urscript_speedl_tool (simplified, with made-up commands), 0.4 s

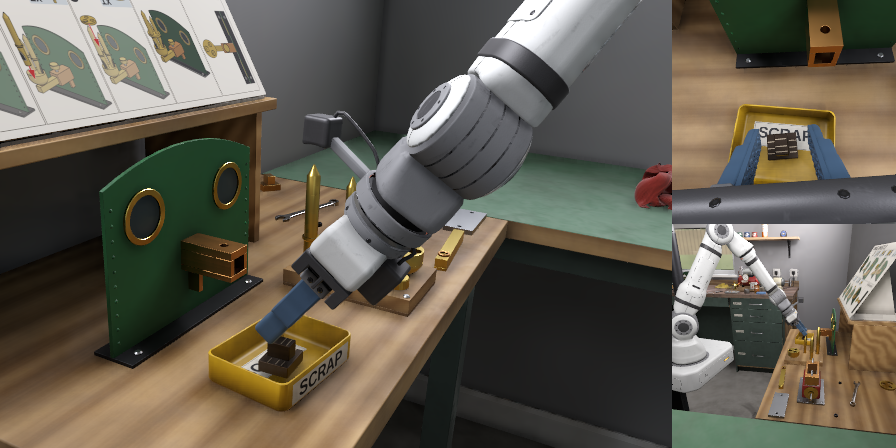R -28 257 490, -57 79 23, 37 0 93, 44. Camera 1132, 2 33 94, 100 -6 0

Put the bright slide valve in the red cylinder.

speedl(in_tool([0.156, 0.157, -0.108, -0.10, -0.03, 0.13]), a=5)
rq_move(152)
